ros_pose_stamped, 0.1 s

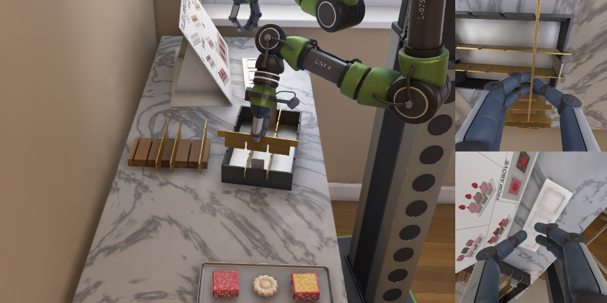R 278 -457 1021, 0 0 -100, -91 -42 0, 12, tips 0 -15 145, 12 14 146, -12 14 146. L 325 71 966, 6 -10 -99, 36 93 -8, 0, tips 0 9 145, 12 -6 146, -12 -6 146. Base. Camera 535 1150 1725, -10 -80 -59, -99 13 0
right_pose: {position: {x: 0.2779, y: -0.4569, z: 1.0212}, orientation: {x: -0.842, y: 0.539, z: 0.000, w: 0.002}}
right_gripper: {position: 0.0118}
right_thumb: {thumb_x: 0.0000, thumb_y: -0.0151, thumb_z: 0.1450}
right_index: {index_x: 0.0115, index_y: 0.0137, index_z: 0.1463}
right_middle: {middle_x: -0.0115, middle_y: 0.0138, middle_z: 0.1464}
left_pose: {position: {x: 0.3251, y: 0.0712, z: 0.9663}, orientation: {x: 0.181, y: 0.982, z: -0.046, w: 0.040}}
left_gripper: {position: 0.0000}
left_thumb: {thumb_x: 0.0000, thumb_y: 0.0091, thumb_z: 0.1447}
left_index: {index_x: 0.0115, index_y: -0.0063, index_z: 0.1465}
left_middle: {middle_x: -0.0115, middle_y: -0.0059, middle_z: 0.1464}
base: {forward: 0.0000, left: 0.0000, turn_left: 0.000}

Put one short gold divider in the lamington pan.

right_gripper: {position: 0.0116}
right_thumb: {thumb_x: 0.0000, thumb_y: -0.0152, thumb_z: 0.1449}
right_index: {index_x: 0.0115, index_y: 0.0131, index_z: 0.1463}
right_middle: {middle_x: -0.0115, middle_y: 0.0132, middle_z: 0.1463}
left_pose: {position: {x: 0.3159, y: 0.0741, z: 0.9630}, orientation: {x: 0.158, y: 0.986, z: -0.046, w: 0.036}}
left_thumb: {thumb_x: 0.0000, thumb_y: -0.0001, thumb_z: 0.1404}
left_index: {index_x: 0.0115, index_y: 0.0011, index_z: 0.1424}
left_middle: {middle_x: -0.0115, middle_y: 0.0022, middle_z: 0.1425}
base: {forward: 0.0001, left: 0.0001, turn_left: 0.000}
